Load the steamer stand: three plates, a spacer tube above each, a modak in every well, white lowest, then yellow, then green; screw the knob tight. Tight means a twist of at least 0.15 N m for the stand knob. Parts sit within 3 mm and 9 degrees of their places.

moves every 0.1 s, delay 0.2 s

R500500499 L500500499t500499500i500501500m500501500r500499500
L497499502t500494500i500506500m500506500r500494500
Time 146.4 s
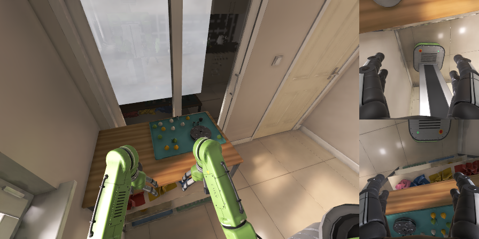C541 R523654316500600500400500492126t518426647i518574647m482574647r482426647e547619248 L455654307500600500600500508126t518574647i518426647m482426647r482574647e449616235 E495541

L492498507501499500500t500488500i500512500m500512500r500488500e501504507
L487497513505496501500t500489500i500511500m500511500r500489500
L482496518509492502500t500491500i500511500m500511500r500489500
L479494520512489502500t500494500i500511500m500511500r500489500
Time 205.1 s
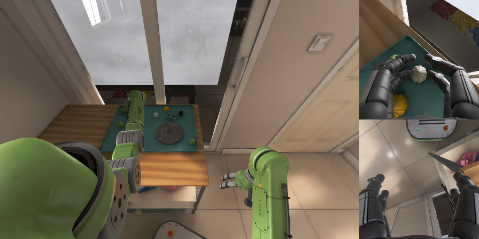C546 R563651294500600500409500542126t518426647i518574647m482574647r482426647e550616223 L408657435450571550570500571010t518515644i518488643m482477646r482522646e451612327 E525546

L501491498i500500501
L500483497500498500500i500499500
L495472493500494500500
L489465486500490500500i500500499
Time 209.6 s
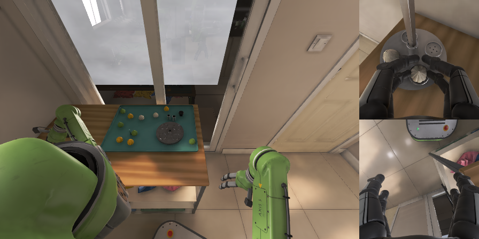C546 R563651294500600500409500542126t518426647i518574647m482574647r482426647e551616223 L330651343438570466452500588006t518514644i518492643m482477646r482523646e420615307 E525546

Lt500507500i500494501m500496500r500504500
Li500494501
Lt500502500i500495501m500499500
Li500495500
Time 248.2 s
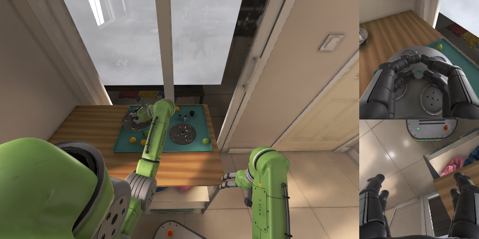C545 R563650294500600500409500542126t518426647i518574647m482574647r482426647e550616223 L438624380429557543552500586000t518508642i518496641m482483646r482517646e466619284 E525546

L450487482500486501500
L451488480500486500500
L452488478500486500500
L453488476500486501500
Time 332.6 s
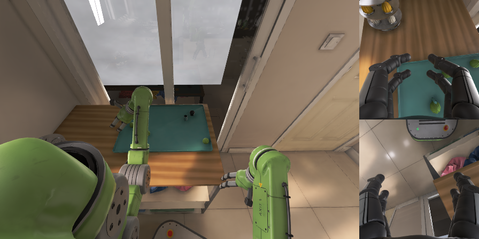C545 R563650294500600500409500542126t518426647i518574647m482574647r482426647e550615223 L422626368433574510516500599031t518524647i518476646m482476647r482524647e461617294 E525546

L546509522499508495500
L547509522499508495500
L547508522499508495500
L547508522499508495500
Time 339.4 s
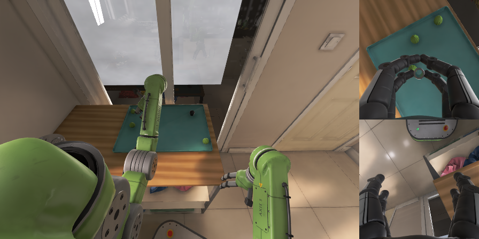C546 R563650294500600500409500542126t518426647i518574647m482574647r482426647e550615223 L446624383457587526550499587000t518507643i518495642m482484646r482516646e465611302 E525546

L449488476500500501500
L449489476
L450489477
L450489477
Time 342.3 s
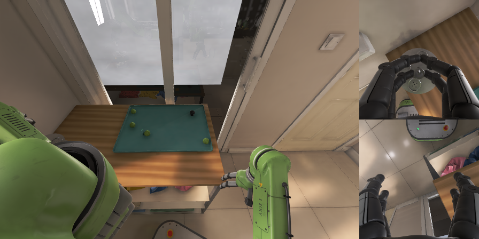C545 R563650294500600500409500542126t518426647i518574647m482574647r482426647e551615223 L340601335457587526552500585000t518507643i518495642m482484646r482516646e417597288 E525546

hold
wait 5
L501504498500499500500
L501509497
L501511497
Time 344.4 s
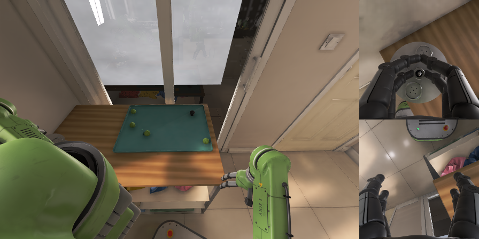C545 R563650294500600500409500542126t518426647i518574647m482574647r482426647e551615223 L340618335457587526551500586000t518507643i518495642m482484646r482516646e420608286 E525546

hold
Li500506497
Lt500501500i500500499m500513495r500487495
Lt500510502i500489503m500501499r500499499
Lt500516503i500482505m500493501r500507501
Lm500492501r500508501
Lm500493500
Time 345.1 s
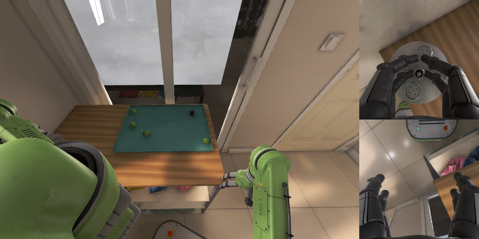C545 R563650294500600500409500542126t518426647i518574647m482574647r482426647e551615223 L340618335457587526551500586007t518513645i518490643m482483646r482517646e421608286 E525546

Lm500497500r500503500
hold
Li500499500
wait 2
L501492499t500504500i500496500m500497500r500503500
L502484500t500507500i500493500m500494500r500507500
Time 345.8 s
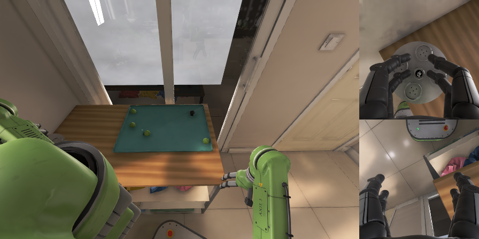C545 R563650294500600500409500542126t518426647i518574647m482574647r482426647e551615223 L340618335457587526551500586031t518523646i518477647m482476647r482524647e420608286 E525546

L508477509m500494500r500506500
L516474519
L525486530
L531502538
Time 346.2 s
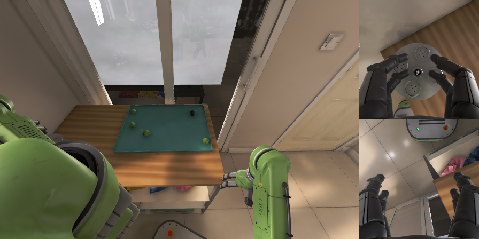C545 R563650294500600500409500542126t518426647i518574647m482574647r482426647e551615223 L341612337457586526551500586042t518529647i518471647m482471647r482529647e420605288 E525546

L532512540
L532515540501499501500
L532517539
L532517539
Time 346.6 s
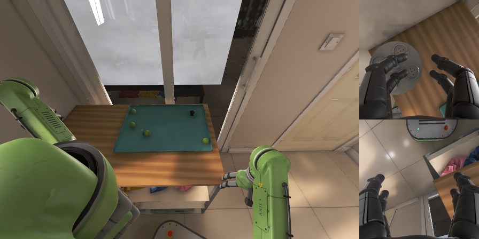C545 R563650294500600500409500542126t518426647i518574647m482574647r482426647e551615223 L353611352457587525551500586044t518530646i518470647m482470647r482530647e425604295 E525546

L532516539
L532516539501500501500
L532516539
L532517538
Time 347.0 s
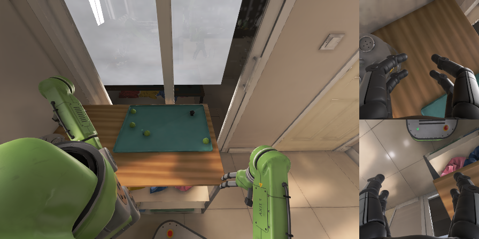C545 R563650294500600500409500542126t518426647i518574647m482574647r482426647e551615223 L366619369456586525550500587044t518530646i518470647m482470647r482530647e432608302 E525546

L532517539501500501500
L532516539
L532516539
L532516538502500500500
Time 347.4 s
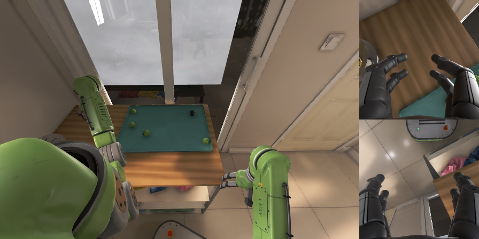C546 R563650294500600500409500542126t518426647i518574647m482574647r482426647e551615223 L380627387454585525550501587044t518530646i518470647m482470647r482530647e438610309 E525546

L531516538502499501500
L531516539
L532516539
L532516539
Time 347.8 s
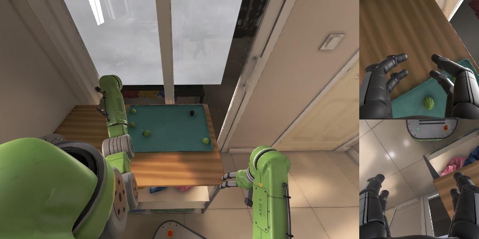C546 R563650294500600500409500542126t518426647i518574647m482574647r482426647e550615223 L393634404453585525549501587044t518530646i518470647m482470647r482530647e443608319 E525546

L530515537
L527513533502500501500
L520509524
L513505514
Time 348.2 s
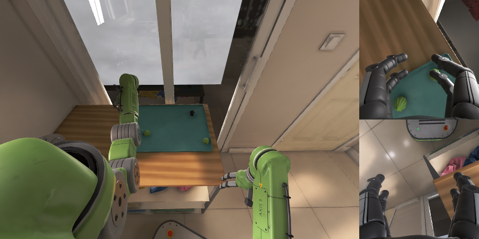C546 R563650294500600500409500542126t518426647i518574647m482574647r482426647e550615223 L407642421453585525548501588044t518530646i518470647m482470647r482530647e449602330 E525546

L506502506
hold
hold
hold
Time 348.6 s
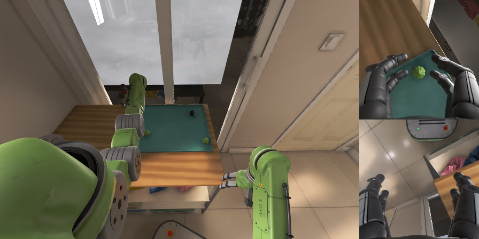C546 R563650294500600500409500542126t518426647i518574647m482574647r482426647e550615222 L413645429452584526548501588044t518530646i518470647m482470647r482530647e452597336 E525546

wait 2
L500498498
hold
L499498498
hold
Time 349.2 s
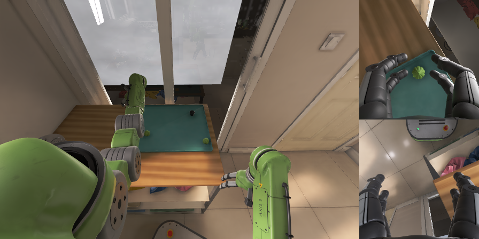C546 R563650294500600500409500542126t518426647i518574647m482574647r482426647e550615223 L413645429452584526548500588044t518530646i518470647m482470647r482530647e452597336 E525546

hold
hold
L501504498
L502511498
L502517498
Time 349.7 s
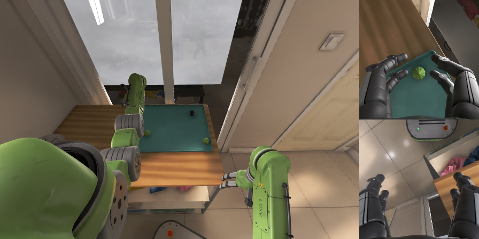C546 R563650294500600500409500542126t518426647i518574647m482574647r482426647e550615223 L413645429452584526548500588044t518530646i518470647m482470647r482530647e452597336 E525546

L501519499
L501518499
L501514498
L501507498
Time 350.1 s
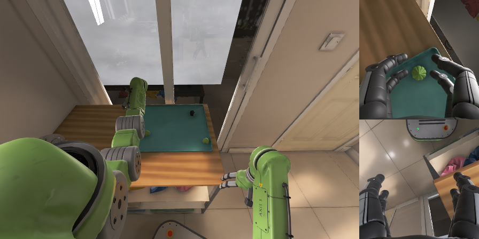C546 R563650294500600500409500542126t518426647i518574647m482574647r482426647e550615223 L413652429452584526548500588044t518530646i518470647m482470647r482530647e452599336 E525546

hold
hold
Lt500497500i500503500m500503500r500497500
L500499499500501500500t500492500i500509500m500509500r500492500
Lt500497500i500502500m500502500r500498500
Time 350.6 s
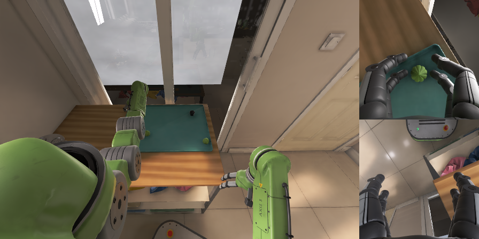C546 R563650294500600500409500542126t518426647i518574647m482574647r482426647e550615223 L413656429452584526548500588044t518530646i518470647m482470647r482530647e452600336 E525546

Lt500496499i500508498m500507498r500493498
Lt500498500i500503500m500503500r500498500
Lt500496500i500505500m500504500r500496500
Lt500496501m500499501r500501501
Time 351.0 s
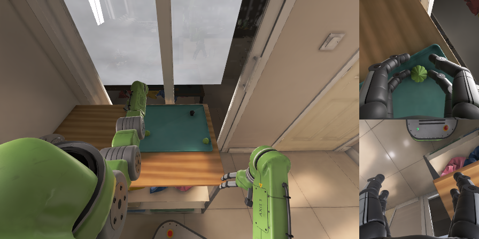C546 R563650294500600500409500542126t518426647i518574647m482574647r482426647e550615223 L413657429452584526549500587033t518525646i518475647m482475646r482525646e452600335 E525546

Lt500499500m500502500r500498500
Lt500496498i500507497m500509497r500491497
Lt500493497i500513495m500516495r500485495
Lt500492497i500514495m500517494r500483494
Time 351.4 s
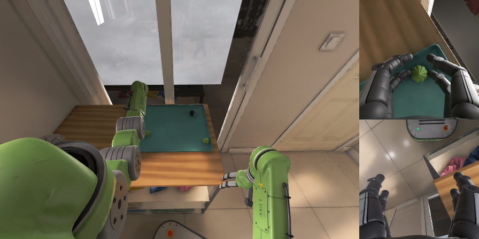C546 R563650294500600500409500542126t518426647i518574647m482574647r482426647e550615223 L413656429452584527549500587024t518521646i518480646m482476647r482525647e452600336 E525546

Li500509497r500484495
L501497498i500503499
L501491498
L500483497
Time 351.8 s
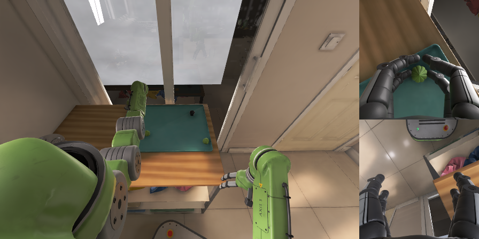C546 R563650294500600500409500542126t518426647i518574647m482574647r482426647e550615223 L413656429452584526549500587002t518512643i518494641m482478646r482523646e452600335 E525546

L496470492
L492462484
L485463472
L478470461
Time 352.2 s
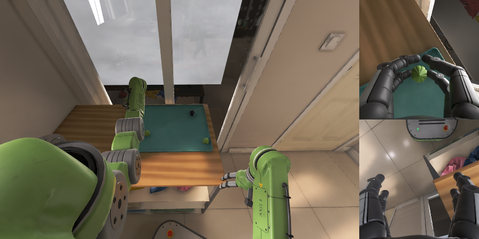C546 R563650294500600500409500542126t518426647i518574647m482574647r482426647e550615222 L412647427452584527549500587002t518512643i518494641m482478646r482523646e451600334 E525546

L474479454
L472485452
L472489452
L472489451499500500500
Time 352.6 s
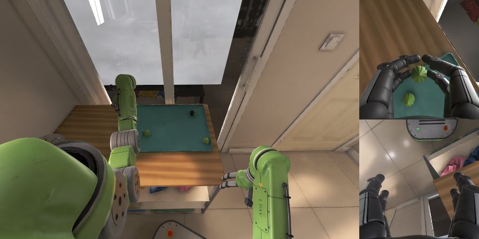C546 R563650294500600500409500542126t518426647i518574647m482574647r482426647e550615223 L403636411453584528549499587002t518512643i518494641m482478646r482523646e448607323 E525546

L472488451
L472488451
L472489451
L472489452499500500500
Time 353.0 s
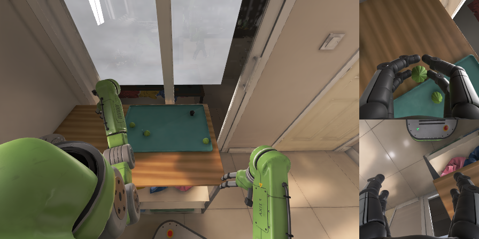C546 R563650294500600500409500542126t518426647i518574647m482574647r482426647e550615223 L391632391453584528550499587002t518512643i518494641m482478646r482523646e444614310 E525546

L472488452
L472488451
L472489451499500500500e492503478
L472489451e491503480
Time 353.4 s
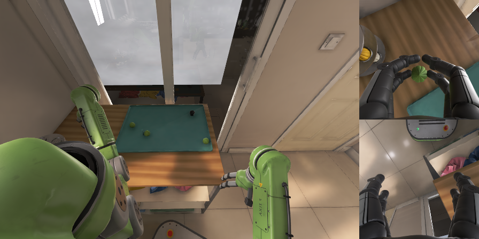C545 R563650294500600500409500542126t518426647i518574647m482574647r482426647e551615223 L379627370453584528550499586002t518512643i518494641m482478646r482523646e441616298 E525546

L473488451
L473488451499500500500
L472488451
L472488452
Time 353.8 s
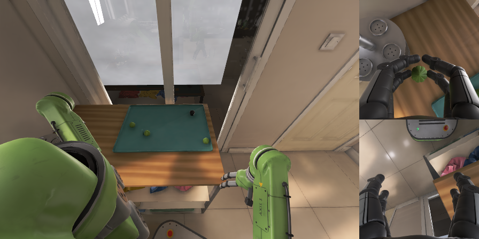C545 R563649294500600500409500542126t518426647i518574647m482574647r482426647e551615223 L367622350453584528551499586002t518512643i518494641m482478646r482523646e438617289 E525546

L471489455
L472490461
L478493474
L485495485500500501500
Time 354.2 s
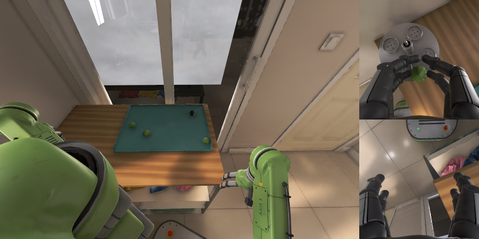C545 R563649294500600500409500542126t518426647i518574647m482574647r482426647e551615224 L355618331454584528551499586002t518512643i518494641m482478646r482523646e433615281 E525546

L492497494
L498498498
hold
hold
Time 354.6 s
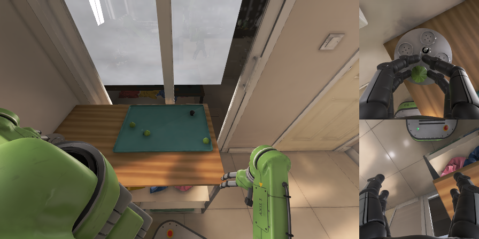C545 R563649294500600500409500542126t518426647i518574647m482574647r482426647e551615224 L349616325453584528551500586002t518512643i518494641m482478646r482523646e429614279 E525546

hold
hold
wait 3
L502504499
L502509499
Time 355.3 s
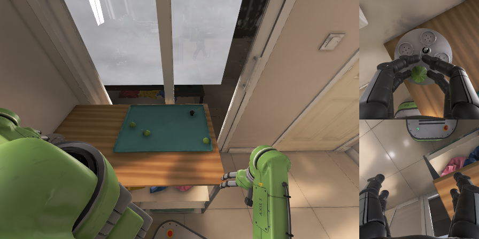C545 R563649294500600500409500542126t518426647i518574647m482574647r482426647e551615223 L349616325453584528551500586002t518512643i518494641m482478646r482523646e429614279 E525546

L501513499
L501513499
L501512499
L501511499
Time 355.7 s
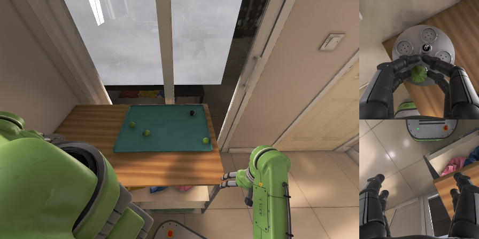C545 R563649294500600500409500542126t518426647i518574647m482574647r482426647e551615223 L349620325453584528551500586002t518512643i518494641m482478646r482523646e430616279 E525546

hold
L501501498499501500500
hold
L500499499500500500500
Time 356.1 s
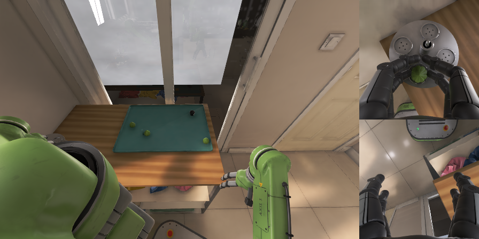C545 R563649294500600500409500542126t518426647i518574647m482574647r482426647e551615223 L349624325453584528551500586002t518512643i518494641m482478646r482523646e432619278 E525546

hold
hold
Lt500511503i500493503m500496500r500504500
hold
Lt500511503i500493503r500504500
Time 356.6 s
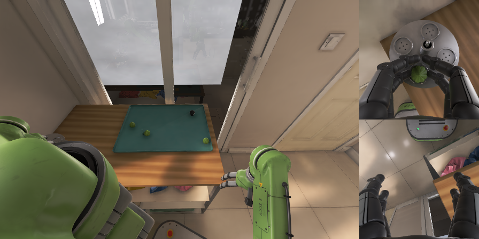C545 R563649294500600500409500542126t518426647i518574647m482574647r482426647e551615223 L349624325453584528552500586003t518512643i518494641m482478646r482523646e432618278 E525546

Lt500509501i500493502m500496500r500504500
Li500494501m500496500
L501499499i500494501
Li500494501
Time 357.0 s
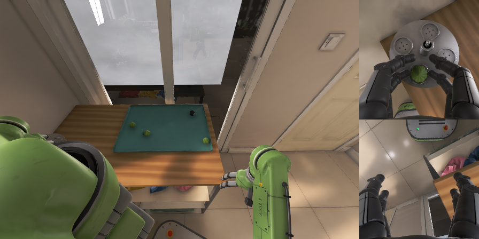C545 R563649294500600500409500542126t518426647i518574647m482574647r482426647e551615223 L349624325453584528552500586026t518527647i518485645m482473646r482528646e432618278 E525546

Li500494501
Li500494500
Li500495500
Li500495500
